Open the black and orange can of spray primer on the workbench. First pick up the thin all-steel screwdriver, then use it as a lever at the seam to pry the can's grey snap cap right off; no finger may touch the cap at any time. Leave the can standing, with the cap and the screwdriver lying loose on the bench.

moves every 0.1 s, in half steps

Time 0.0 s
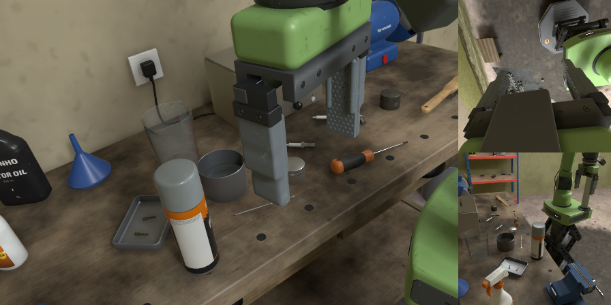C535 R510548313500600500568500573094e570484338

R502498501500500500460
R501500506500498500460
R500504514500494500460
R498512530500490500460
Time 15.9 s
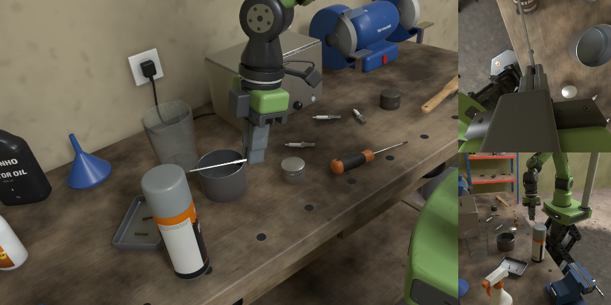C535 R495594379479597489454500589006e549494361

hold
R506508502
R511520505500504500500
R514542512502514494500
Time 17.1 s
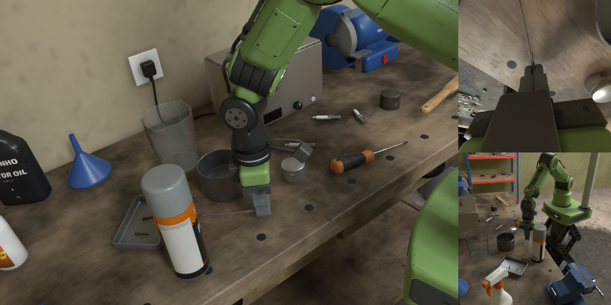C535 R496632384503600500506500600006e525517365

R502538501
R503522500
R504510501
hold
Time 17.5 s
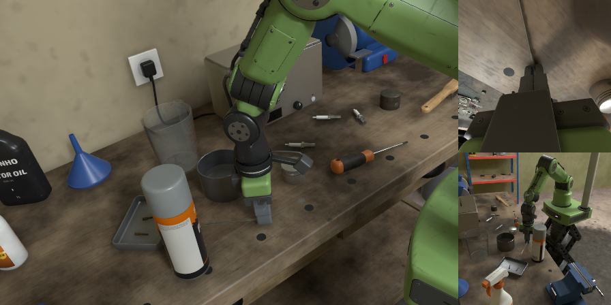C535 R496636384503600500506500600006e523521366

hold
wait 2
R503498500500500500523
hold
hold
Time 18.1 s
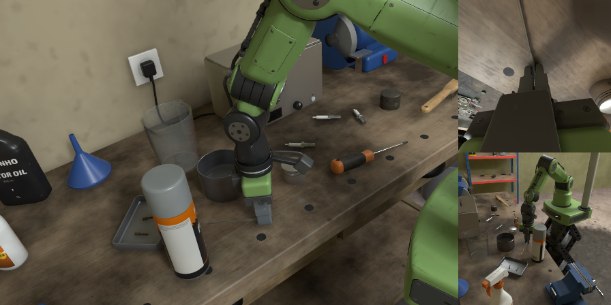C535 R497636384503600500506500600014e523521366

hold
hold
hold
R500492500
R502484501
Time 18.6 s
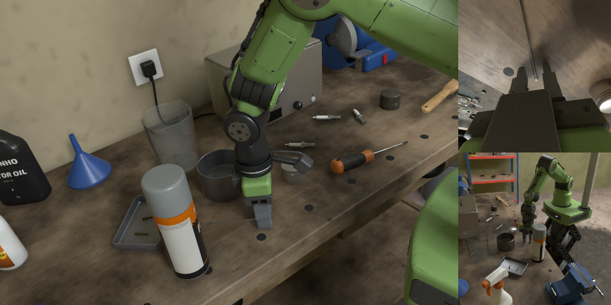C535 R497636384503600500506500600029e523521366

R500470497499500504540
R494458491498500513540
R481450482499496529540
R470448469500494546540
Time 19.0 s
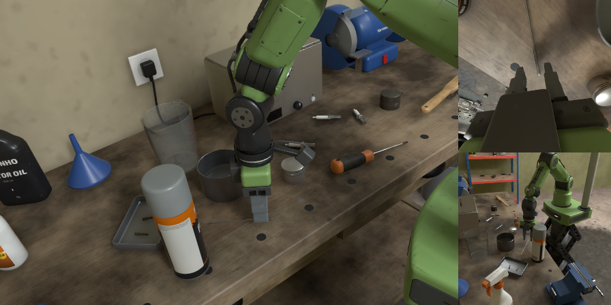C535 R494629383493600499505501600040e527514365

R458450459498492559540
R454452453497490567539
R451452451498490569500
R452448450497490571500
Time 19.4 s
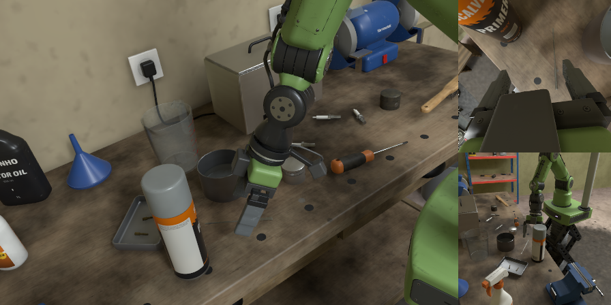C535 R485619373451587497497502600094e534507366

R456448452498490569500
R461452458497492564500
R469460468498494552500
R479470481499496536500
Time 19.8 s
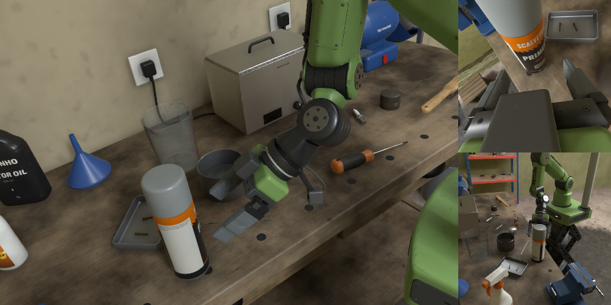C535 R476610364419558492491501600094e534516380

R488482489500498522500
hold
R501496498
hold
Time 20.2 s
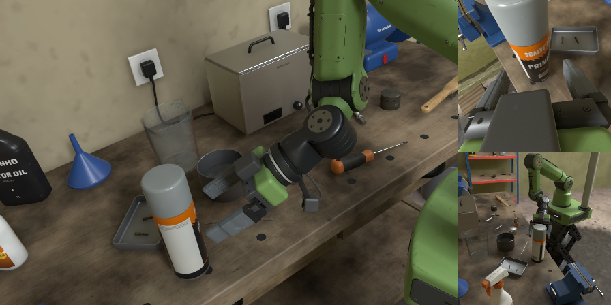C535 R475608363414550491490500599094e534522387

hold
R496500499500500503500
R485504497499500504500
R472508495499500509500
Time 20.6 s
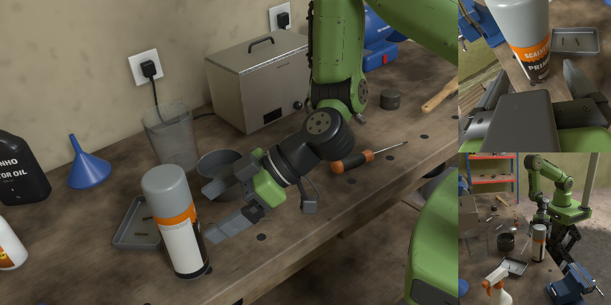C535 R473608363413549491490500599094e533523388

R459512493498502513500e472550505
R449514493499502516500e467556501
R447514492499502516500
R456510493499502512500
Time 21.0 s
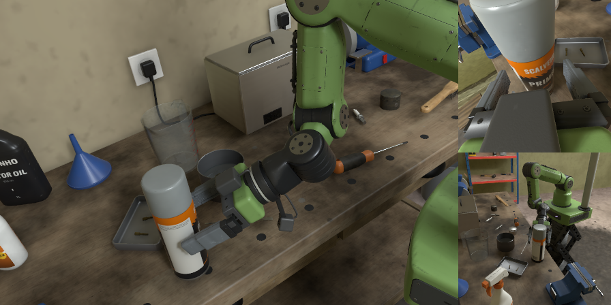C535 R463611361409540491491500600094e528534388

R466506496
R480500498
R490498500
R499498502
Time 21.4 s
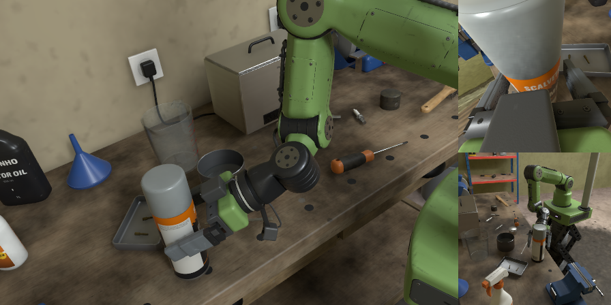C535 R457613361408538492491500600094e525535385

R502498501499500502500
hold
R503496500500500500496
hold
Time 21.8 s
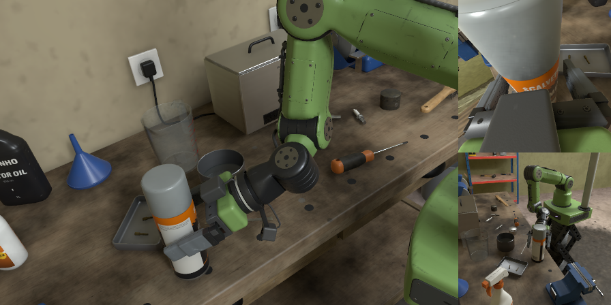C535 R457613361408538492491500600094e525535385

hold
R504498501500500500496
hold
R503498500500500500496
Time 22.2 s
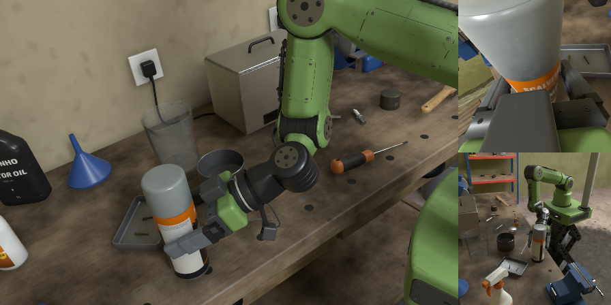C535 R457613361408538492491500600086e525535385

hold
R503498500499500502496
hold
R504496501500500500496
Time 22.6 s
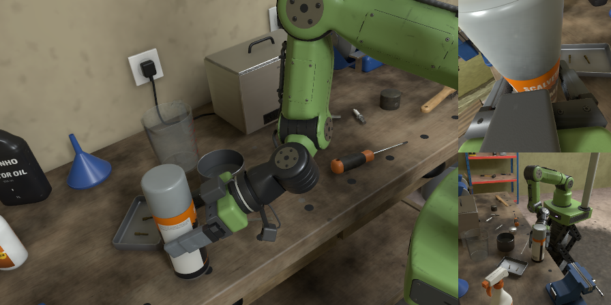C535 R457613361408537492491501600078e525536385

R503496500
R503496500502500501496
R503498500
hold
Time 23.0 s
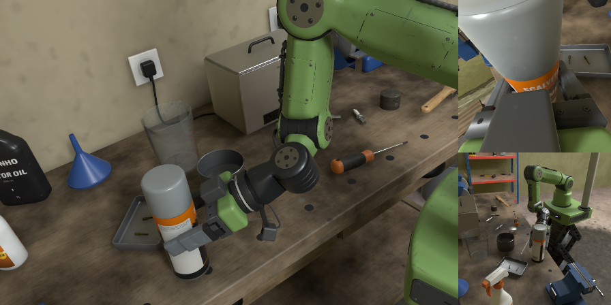C535 R457613361408537492491500600073e525536385

hold
hold
R504492501500502500500
R508484503
R513468506500504500500
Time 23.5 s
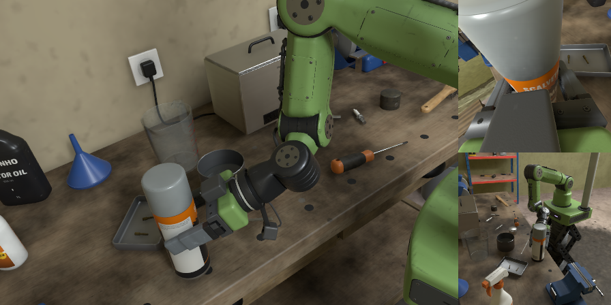C535 R457611361408538493492500600073e525534385

R518454513502508501500
R532442527500514503500
R546440542499520502500
R561442560499526502500
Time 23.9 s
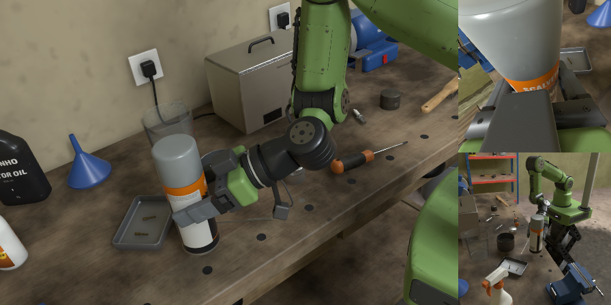C535 R465601368408538503504500600073e530524384

R568448570502528501500
R573454580502530501500
R572460585499530502500
R565470582499528502500e578496567
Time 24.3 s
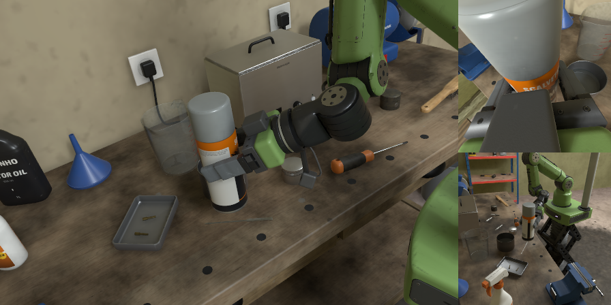C535 R479593384410538523525500597073e543518393

R553478574499526502500e582482543
R549484576499526502500e576464521
R554488594502530501500e560464505
R559494607503534500500e536472494
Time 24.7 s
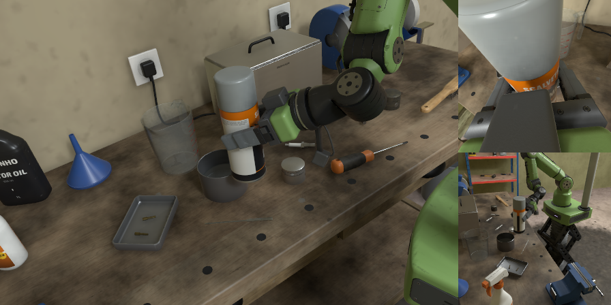C535 R489591401416538540543500590073e558513400

R559500612500536500500
R555502609500534500500
R549506605500532500500
R544512601500532500500
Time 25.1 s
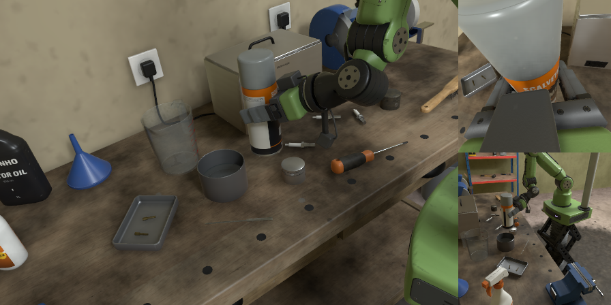C535 R499593424428538558563501577073e558509396

R537516597502530501500
R532522593503528500500
R531526595501528498500
R527520590502526501500
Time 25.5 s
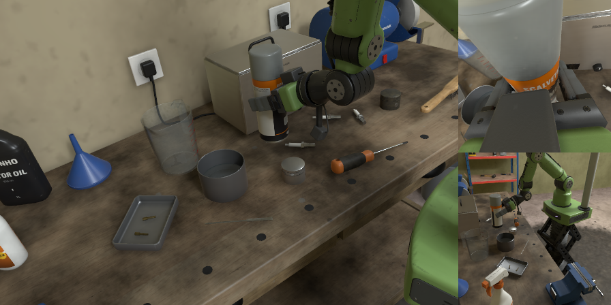C535 R505598444441538571577501563073e543512387

R527516577502522501500
R524512560503518500500
R516508540501512498500
R508502523501508498500
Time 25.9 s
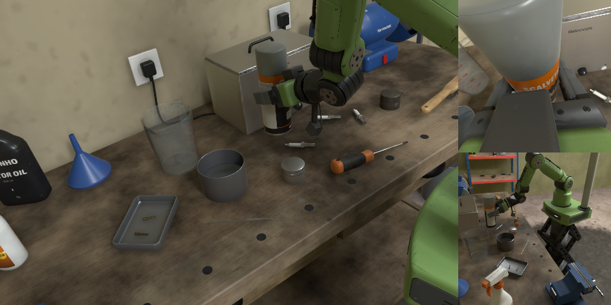C535 R509602455450538578584500554073e536518386

R506498509
hold
hold
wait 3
R501496498
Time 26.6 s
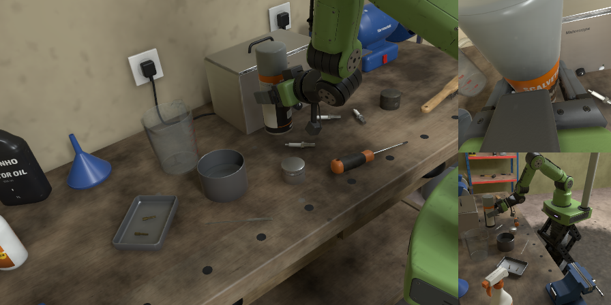C535 R509602456451538578585500553073e535519386

hold
hold
hold
R498500503
R490508510
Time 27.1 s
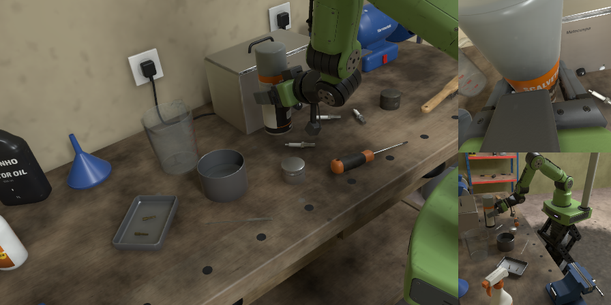C535 R509602456451538578585500553073e535520386

R483522517
R481532521
R485536519
R491530513
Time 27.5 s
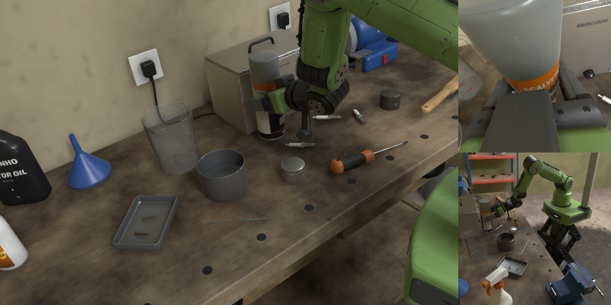C535 R504609460451538578585500553073e531527388

R498520506
R502510501502500501521
hold
hold
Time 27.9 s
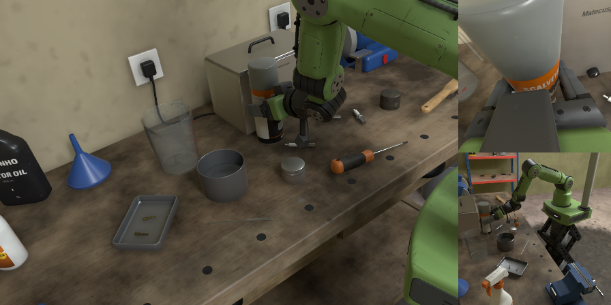C535 R504612461451537579585500553080e530531390

hold
R503500500
hold
hold
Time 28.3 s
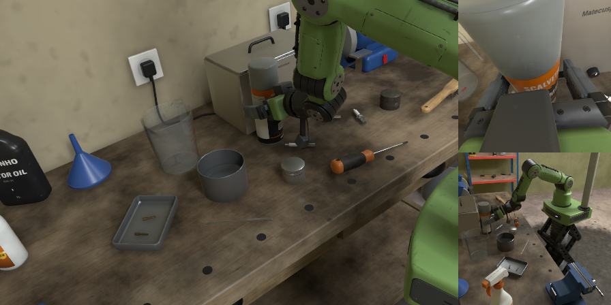C535 R504613461451537579585500553094e530531390

hold
R509496491496500499500
R514492480492500497500
R526486462489500492500
R535482444482498487500
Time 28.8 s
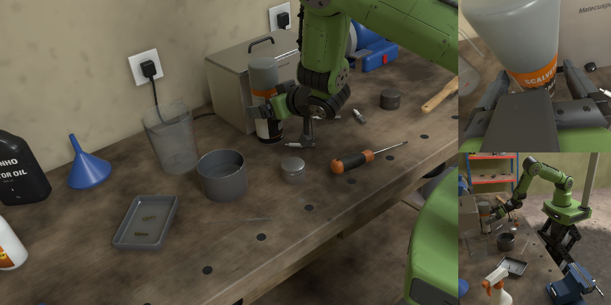C535 R506612457452542577585500553094e532526388

R533482425478494482500
R523488411474486477496
R500500395470474469500
R480510386469464464500
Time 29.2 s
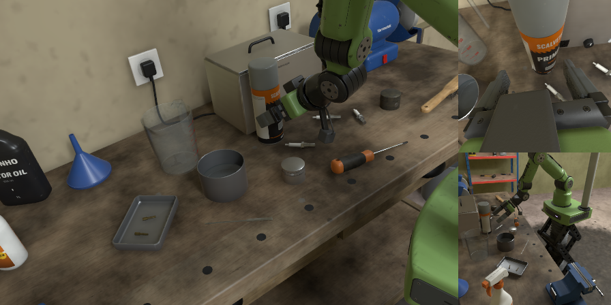C535 R510610439454562563579497561090e540511382

R466516378470456459496
R458520375468452458500
R458520375468450458496
R461520378468452458500
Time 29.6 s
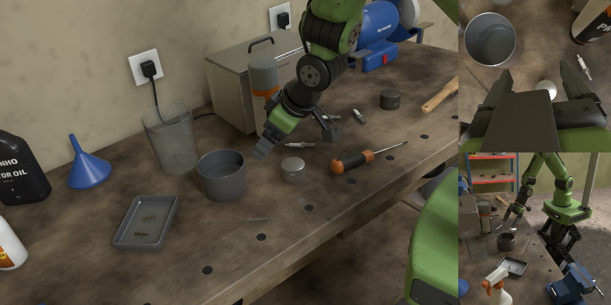C535 R502614415459585533553493584082e542504374

R464524384471454458496
R467532397475456458500e458524473
R474544416480462462496e447540478
R481552433487468466500
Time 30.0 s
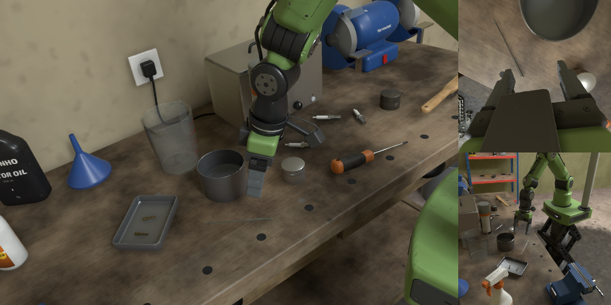C535 R495621393481598507524498597074e534508368

R487554452491474471496
R491548464494478477500
R496536478497486483496
R499520484500490490500
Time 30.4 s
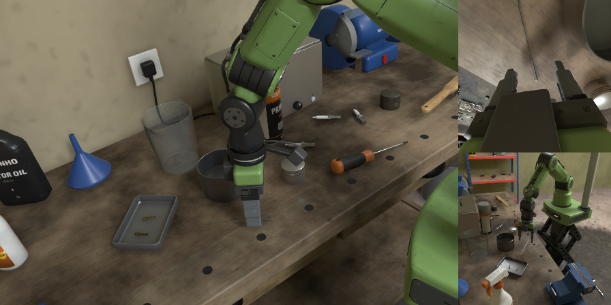C535 R492631385498600500508500600066e525518366

R502506494501496496496
hold
R502498501500500500496
hold
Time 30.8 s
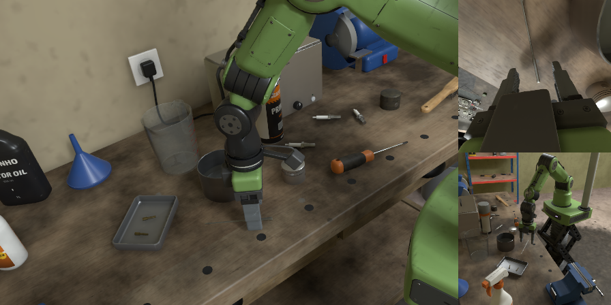C535 R492632384500600500506500600058e524520366

R502498501499500502496
hold
R503496500500500500496
hold
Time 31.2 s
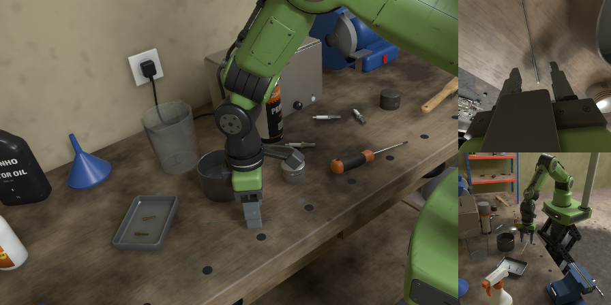C535 R492632384500600500506500600050e524520366

R503498500500500500496
hold
R502498501500500500496
hold
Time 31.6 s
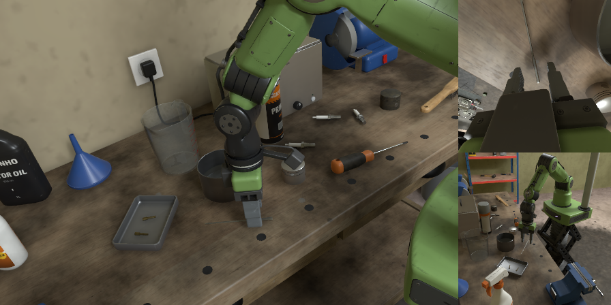C535 R492632384500600500506500600042e524520366

R503498500500500500496
hold
R503498500499500502496
hold
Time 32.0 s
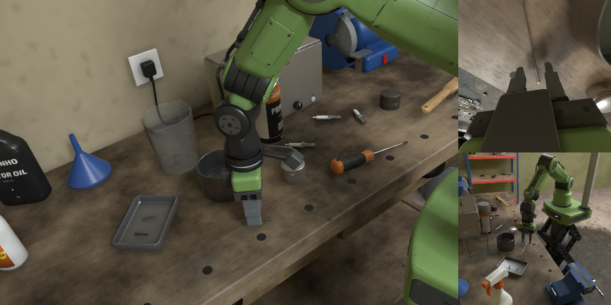C535 R492633384500600500506500600034e524520366

R503496500500500500496
hold
R502496501502500501496
hold
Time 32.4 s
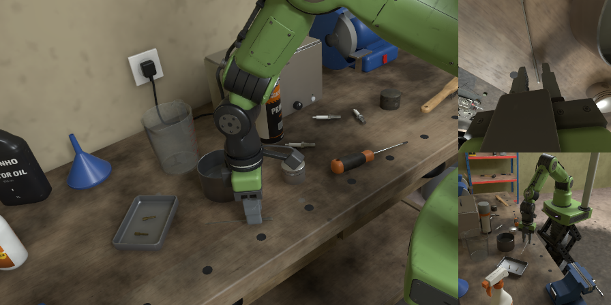C535 R492632384500600500506500600026e524520366

R503498500500500500496
R503498500
R503500500
R502504501
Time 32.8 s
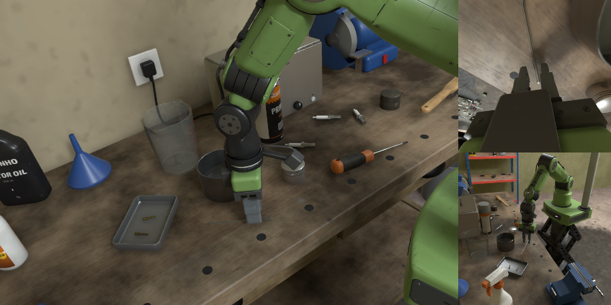C535 R492632384500600500506500600022e524520366

R502508501
R500514503
R500516503499500502497
R502512501
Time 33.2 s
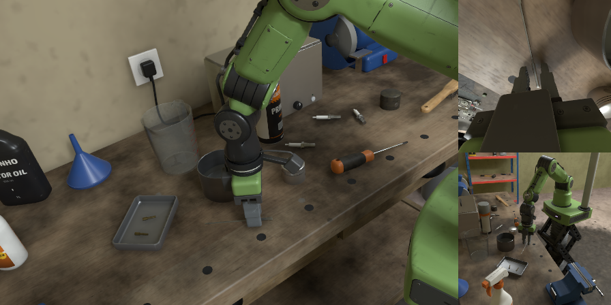C535 R491636385500600500506500600022e522522367

R503506500
hold
R503500500500500500496
hold
